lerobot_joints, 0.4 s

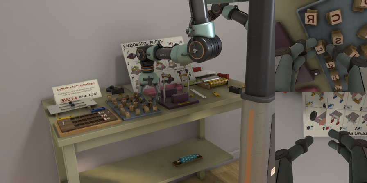R joints -25 2 140 0 -61 -87, 454 -243 298, 82 -1 -58, 2 100 1, 29, tips 0 -24 146, 12 22 147, -12 22 147. L joints -15 -3 103 -2 -87 -129, 329 222 34, 0 -1 -100, 63 78 -1, 18, tips 0 18 146, 12 -17 146, -12 -17 146. Torso joints 930. Base. Camera -606 1045 479, 74 -60 -30, -64 -76 -7
{"right_j1.pos": -24.6, "right_j2.pos": 1.6, "right_j3.pos": 140.0, "right_j4.pos": -0.2, "right_j5.pos": -60.7, "right_j6.pos": -87.0, "right_grip.pos": 23, "right_thumb_x.pos": 0.0, "right_thumb_y.pos": -23.9, "right_thumb_z.pos": 145.5, "right_index_x.pos": 11.5, "right_index_y.pos": 21.9, "right_index_z.pos": 146.8, "right_middle_x.pos": -11.5, "right_middle_y.pos": 21.9, "right_middle_z.pos": 146.8, "left_j1.pos": -15.4, "left_j2.pos": -2.8, "left_j3.pos": 102.9, "left_j4.pos": -2.3, "left_j5.pos": -87.3, "left_j6.pos": -129.4, "left_grip.pos": 14, "left_thumb_x.pos": 0.0, "left_thumb_y.pos": 18.3, "left_thumb_z.pos": 145.7, "left_index_x.pos": 11.5, "left_index_y.pos": -16.9, "left_index_z.pos": 146.2, "left_middle_x.pos": -11.5, "left_middle_y.pos": -16.9, "left_middle_z.pos": 146.2, "t1.pos": 930.2, "forward.pos": 0.0, "left.pos": 0.0, "turn_left.pos": 0.0}

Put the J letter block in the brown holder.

{"right_j1.pos": -24.6, "right_j2.pos": 1.6, "right_j3.pos": 140.0, "right_j4.pos": -0.2, "right_j5.pos": -60.7, "right_j6.pos": -87.0, "right_grip.pos": 23, "right_thumb_x.pos": 0.0, "right_thumb_y.pos": -23.7, "right_thumb_z.pos": 145.8, "right_index_x.pos": 11.5, "right_index_y.pos": 22.2, "right_index_z.pos": 146.9, "right_middle_x.pos": -11.5, "right_middle_y.pos": 22.2, "right_middle_z.pos": 146.9, "left_j1.pos": -15.4, "left_j2.pos": -2.8, "left_j3.pos": 102.7, "left_j4.pos": -2.3, "left_j5.pos": -87.2, "left_j6.pos": -129.4, "left_grip.pos": 7, "left_thumb_x.pos": 0.0, "left_thumb_y.pos": 12.3, "left_thumb_z.pos": 145.7, "left_index_x.pos": 11.5, "left_index_y.pos": -12.9, "left_index_z.pos": 147.2, "left_middle_x.pos": -11.5, "left_middle_y.pos": -12.9, "left_middle_z.pos": 147.2, "t1.pos": 930.2, "forward.pos": 0.0, "left.pos": 0.0, "turn_left.pos": 0.0}
